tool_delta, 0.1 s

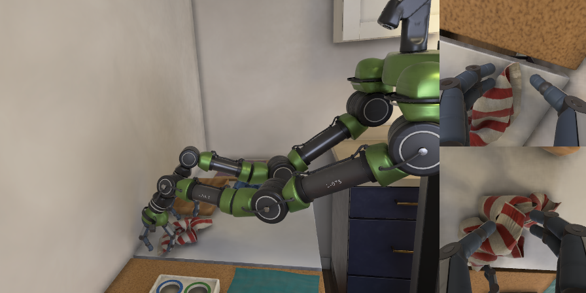R -180 574 1088, 14 99 2, 98 -14 14, 47, tips 0 -33 145, 12 31 147, -12 31 147. L -262 612 940, 0 100 0, -100 0 1, 48, tips 0 33 145, 12 -32 146, -12 -32 147. Base. Camera 644, -2 27 96, 100 9 0

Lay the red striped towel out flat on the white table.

R500498514500500500499t500501501i500500500m500500500 L500500511500500500501t500500500i500500500m500500500 B500500500
